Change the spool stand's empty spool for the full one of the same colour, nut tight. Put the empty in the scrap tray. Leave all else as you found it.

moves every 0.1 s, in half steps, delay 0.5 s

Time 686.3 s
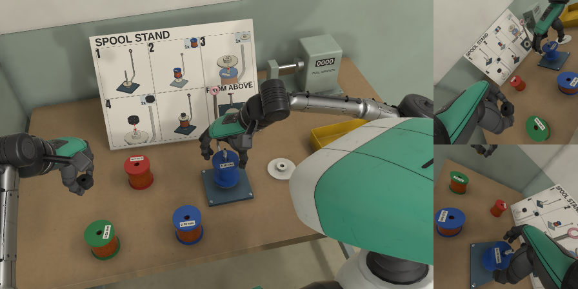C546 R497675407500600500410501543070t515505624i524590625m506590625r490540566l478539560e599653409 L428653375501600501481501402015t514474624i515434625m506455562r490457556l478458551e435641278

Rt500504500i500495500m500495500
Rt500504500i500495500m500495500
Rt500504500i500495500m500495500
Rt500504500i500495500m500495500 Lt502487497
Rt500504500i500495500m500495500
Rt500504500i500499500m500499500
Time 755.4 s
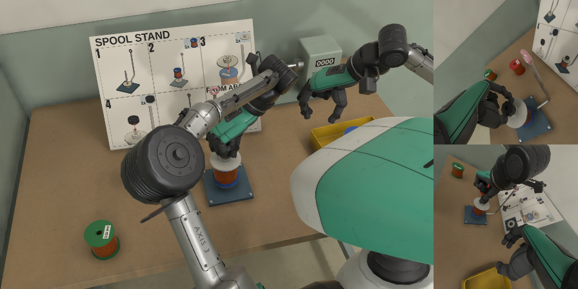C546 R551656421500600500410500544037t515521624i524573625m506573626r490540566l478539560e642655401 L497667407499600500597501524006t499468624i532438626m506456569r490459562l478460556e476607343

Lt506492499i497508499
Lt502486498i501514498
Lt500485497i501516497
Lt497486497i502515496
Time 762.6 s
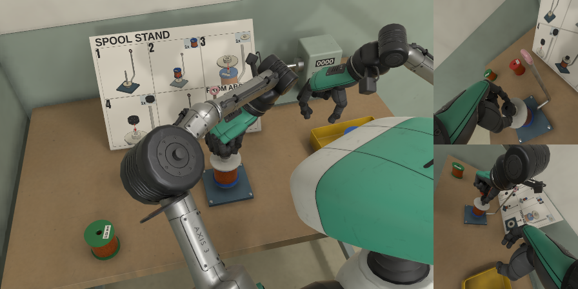C546 R551656421500600500410500544037t515521624i524573625m506573626r490540566l478539560e642655401 L497667407499600500597501524013t509472624i522433626m506456569r490459562l478460556e476607343

Lt496503500i502498500
Lt503506500i497495500
Lt511509500i489492500
Lt517509500i483492500
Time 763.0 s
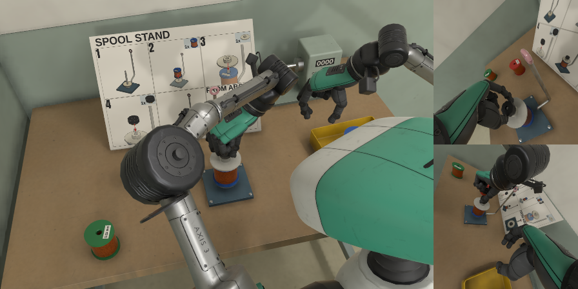C546 R551656421500600500410500544037t515521624i524573625m506573626r490540566l478539560e642655401 L497667407499600500597501524005t501467624i531438626m506456569r490459562l478460556e476607343

Lt515505500i485497500
Lt509498499i492503499
Lt504489498i499511498
Lt502485497i502515497
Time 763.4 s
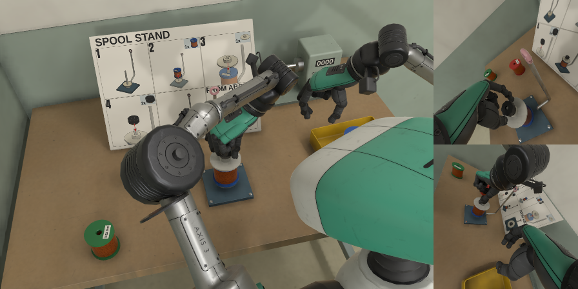C546 R551656421500600500410500544037t515521624i524573625m506573626r490540566l478539560e642655401 L497667407499600500597501524011t499471624i531435626m506456569r490459562l478460556e476607343

Lt498486497i502515497
hold
Lt496486497i503515496
Lt496485497i505515496
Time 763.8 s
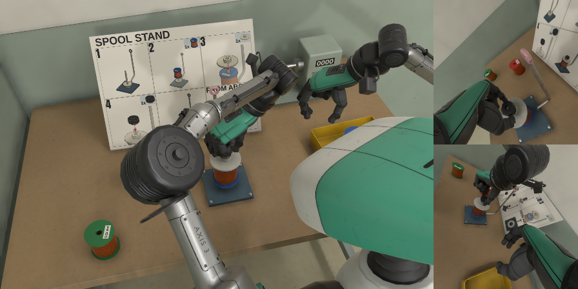C546 R551656421500600500410500544037t515521624i524573625m506573626r490540566l478539560e642655401 L497667407499600500597501524018t516476624i515431625m506456569r490459562l478460556e476607343

Lt495484497i506516496
Lt496483497i505517496
Lt497482497i503518495
Lt499482497i501518495
Lt501482498
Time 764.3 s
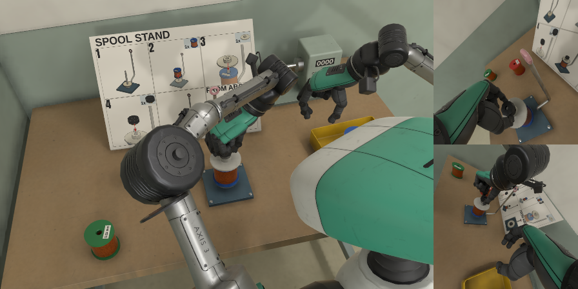C546 R551656421500600500410500544037t515521624i524573625m506573626r490540566l478539560e642655401 L497667407499600500597501524015t514474624i516432626m506456569r490459562l478460556e476607343

Lt496497500i502504500
Lt496501500i504501500
Lt496502500i504500500
Lt500505500i500497499
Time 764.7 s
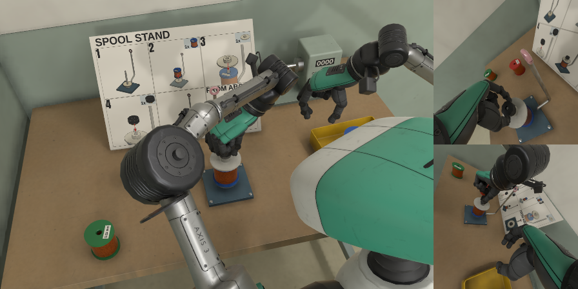C546 R551656421500600500410500544037t515521624i524573625m506573626r490540566l478539560e642655401 L497667407499600500597501524010t504470624i527435626m506456569r490459562l478460556e476607343

Lt507508500i492493500
Lt515509500i485492500
Lt517507500i483494500
Lt512501499i489500499
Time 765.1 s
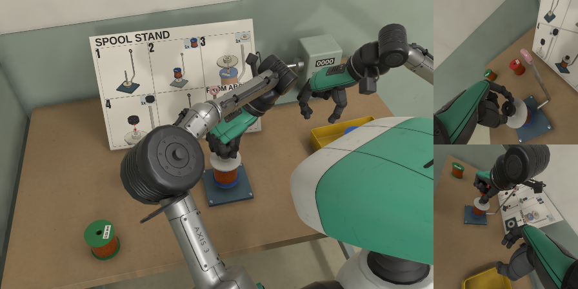C546 R551656421500600500410500544037t515521624i524573625m506573626r490540566l478539560e642655401 L497667407499600500597501524006t498467624i533438626m506456569r490459562l478460556e476607343

Lt506493499i496508499
Lt502486497i501514497
Lt501485497i502516497
Lt497487497
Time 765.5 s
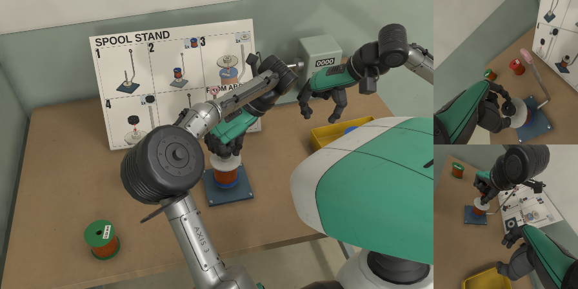C546 R551656421500600500410500544037t515521624i524573625m506573626r490540566l478539560e642655401 L497667407499600500597501524018t508476624i522430626m506456569r490459562l478460556e476607343

Lt497487497i503515497
Lt496486497i505515496
Lt496485497i506515496
Lt495483497i505516496
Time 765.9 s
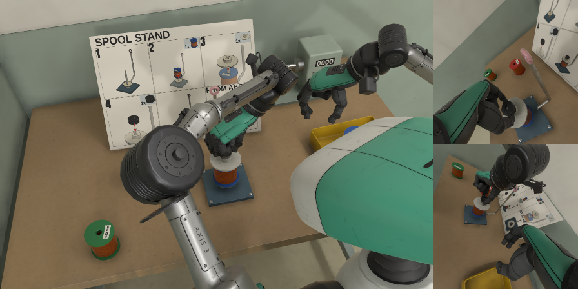C546 R551656421500600500410500544037t515521624i524573625m506573626r490540566l478539560e642655401 L497667407499600500597501524015t516474624i515432625m506456569r490459562l478460556e476607343

Lt496482497i503517495
Lt498482497i502518495
Lt500482497
Li498517496
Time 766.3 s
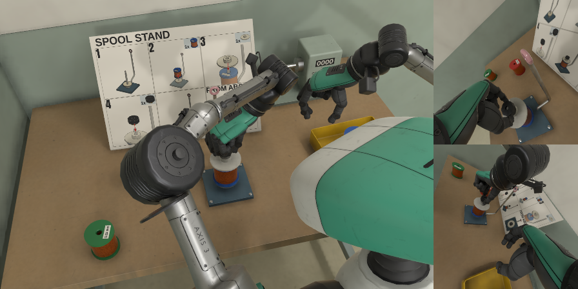C546 R551656421500600500410500544037t515521624i524573625m506573626r490540566l478539560e642655401 L497667407499600500597501524015t513474624i518433626m506456569r490459562l478460556e476607343

Lt496499500i503503500
Lt495502500i504500499
Lt497504500i502498499
Lt504507500i496494499
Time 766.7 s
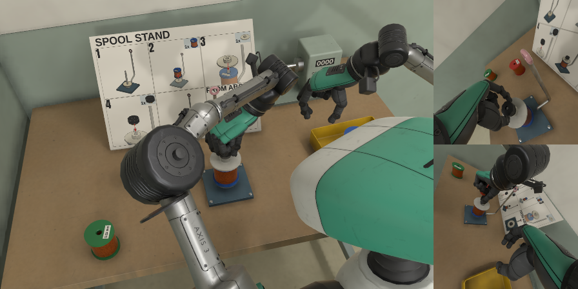C546 R551656421500600500410500544037t515521624i524573625m506573626r490540566l478539560e642655401 L497667407499600500597501524008t503469624i528436626m506456569r490459562l478460556e476607343

Lt513509500i488492500
Lt518508500i483493500
Lt514503500i486498500
Lt508496499i494505499
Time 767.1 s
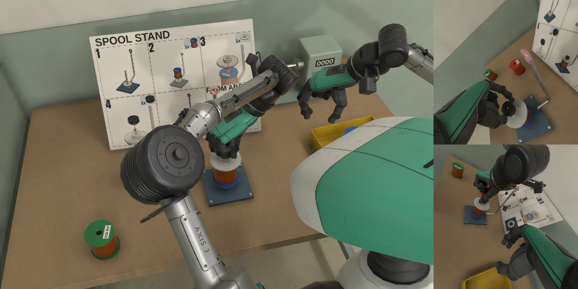C546 R551656421500600500410500544037t515521624i524573625m506573626r490540566l478539560e642655401 L497667407499600500597501524006t497468624i533438625m506456569r490459562l478460556e476607343

L500500500t503488498i500512498
Lt501485497i502516497
Lt498486497
Lt497487497i502515497
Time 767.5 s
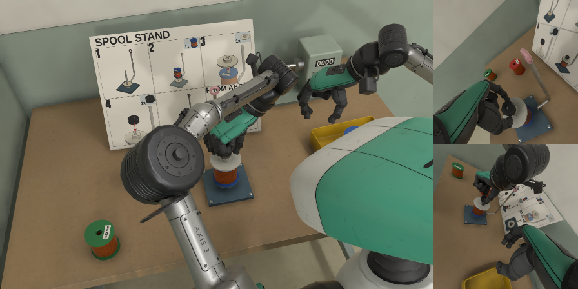C546 R551656421500600500410500544037t515521624i524573625m506573626r490540566l478539560e642655401 L497667407499600500597501524020t512477624i519429625m506456569r490459562l478460556e476607343

Lt496486497i503515496
Lt496485497i505515496
Lt496484497i506516496
Lt496483497i505517496
Lt497482497i503517496
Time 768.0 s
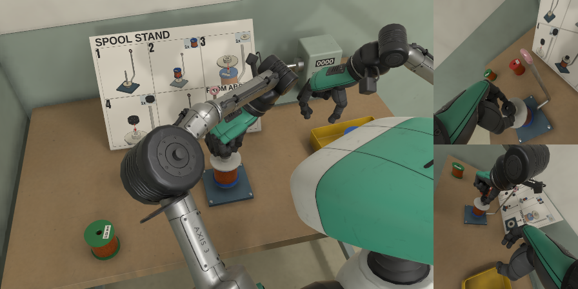C546 R551656421500600500410500544037t515521624i524573625m506573626r490540566l478539560e642655401 L497667407499600500597501524015t515474624i515432625m506456569r490459562l478460556e476607343

Lt499482497i501518495
Lt501482497
Lt496497500i503504500
Lt495501500i503500500
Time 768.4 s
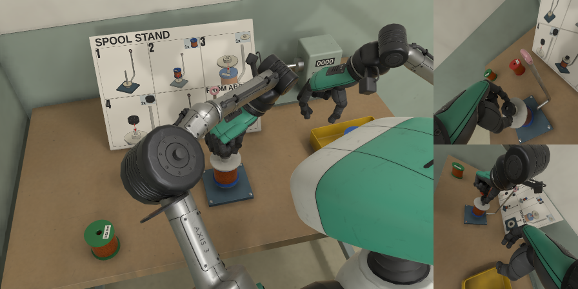C546 R551656421500600500410500544037t515521624i524573625m506573626r490540566l478539560e642655401 L497667407499600500597501524013t509473624i522433626m506456569r490459562l478460556e476607343

Lt496503500i502499500
Lt502506500i498495499
Lt510509500i491492499
Lt517509500i485492500
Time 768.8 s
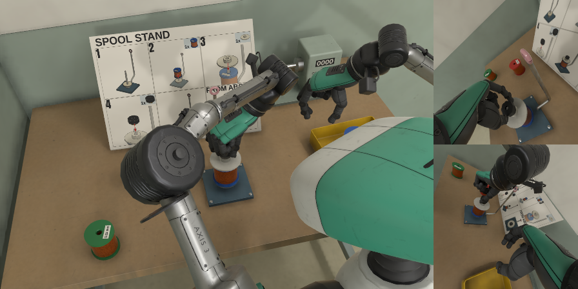C546 R551656421500600500410500544037t515521624i524573625m506573626r490540566l478539560e642655401 L497667407499600500597501524005t501466624i531438625m506456569r490459562l478460556e476607343

Lt516506500i484495500
Lt510499500i490502500
Lt504491499i497510499
Lt502485497i502515497
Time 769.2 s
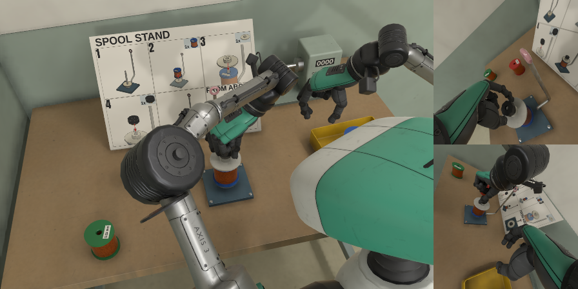C546 R551656421500600500410500544037t515521624i524573625m506573626r490540566l478539560e642655401 L497667407499600500597501524010t499471624i532435625m506456569r490459562l478460556e476607343

Lt498486497i503516497
hold
Lt497486497i503515496
Lt496485497i504515496
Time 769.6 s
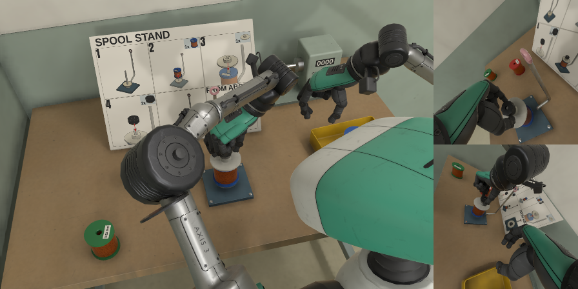C546 R551656421500600500410500544037t515521624i524573625m506573626r490540566l478539560e642655401 L497667407499600500597501524018t516476624i515430625m506456569r490459562l478460556e476607343

Lt496484497i505516496
Lt496483497i505516496
Lt497482497i504517496
Lt498482497i501518495
Lt501482497i499518495
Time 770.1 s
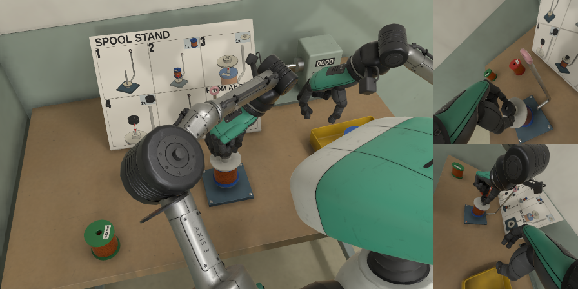C546 R551656421500600500410500544037t515521624i524573625m506573626r490540566l478539560e642655401 L497667407499600500597501524015t515474624i516432626m506456569r490459562l478460556e476607343

Lt496496499i502505499
Lt496500500i503501500
Lt495502500i503499500
Lt499504500i501497499
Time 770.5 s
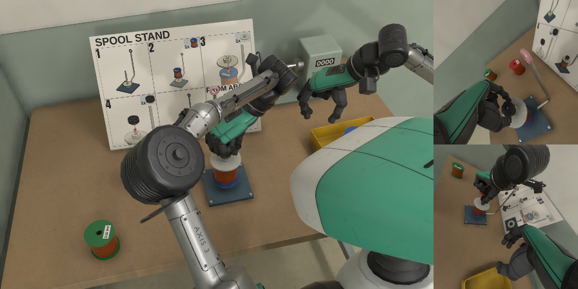C546 R551656421500600500410500544037t515521624i524573625m506573626r490540566l478539560e642655401 L497667407499600500597501524011t506471624i526434626m506456569r490459562l478460556e476607343

Lt506507500i494493499
Lt514509500i486492500
Lt518507500i483494500
Lt513502500i488499500
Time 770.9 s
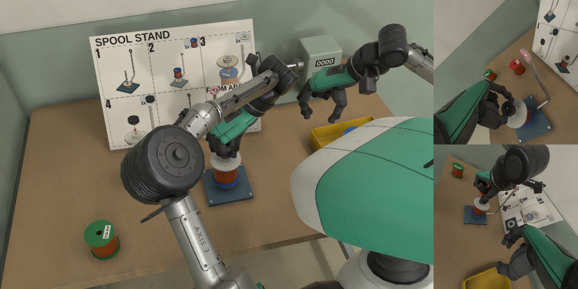C546 R551656421500600500410500544037t515521624i524573625m506573626r490540566l478539560e642655401 L497667407499600500597501524006t499468624i532438626m506456569r490459562l478460556e476607343

Lt507494499i495506499
Lt502487498i500513498
Lt501485497i502516497
Lt497486497
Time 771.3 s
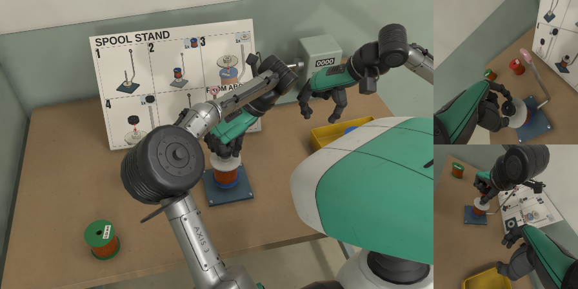C546 R551656421500600500410500544037t515521624i524573625m506573626r490540566l478539560e642655401 L497667407499600500597501524016t504474624i526431625m506456569r490459562l478460556e476607343

Li503515497
Lt496486497i504515496
Lt496485497i505515496
Lt495484497i505516496
